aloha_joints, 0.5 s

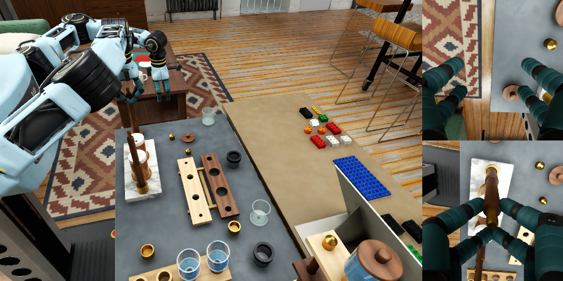R joints 117 -19 -96 70 120 -86 77, 337 182 255, -1 0 -100, 99 17 -1, 12, tips 19 -15 130, 19 14 130, -19 5 127, -19 -6 127. L joints 106 73 -109 104 -86 86 -56, 453 362 150, 0 0 -100, 6 -100 0, 61, tips 19 39 131, 19 -39 131, -19 -39 131, -19 39 131. Torso joints 583. Base. Camera 408 -603 731, 20 72 -67, 97 -25 2
[1.851, 1.269, -1.894, 1.822, -1.509, 1.498, -0.977, 0.55, 0.019, 0.039, 0.131, 0.019, -0.039, 0.131, -0.019, -0.039, 0.131, -0.019, 0.039, 0.131, 2.050, -0.326, -1.667, 1.229, 2.089, -1.500, 1.345, 0.11, 0.019, -0.015, 0.130, 0.019, 0.014, 0.130, -0.019, 0.005, 0.127, -0.019, -0.006, 0.127, 0.583, 0.000, 0.000, 0.000]

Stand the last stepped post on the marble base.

[1.851, 1.269, -1.894, 1.821, -1.509, 1.498, -0.978, 0.55, 0.019, 0.039, 0.131, 0.019, -0.039, 0.131, -0.019, -0.040, 0.131, -0.019, 0.039, 0.131, 2.042, -0.326, -1.672, 1.236, 2.082, -1.492, 1.349, 0.16, 0.019, -0.018, 0.130, 0.019, 0.018, 0.130, -0.019, 0.009, 0.127, -0.019, -0.009, 0.127, 0.583, 0.000, 0.000, 0.000]
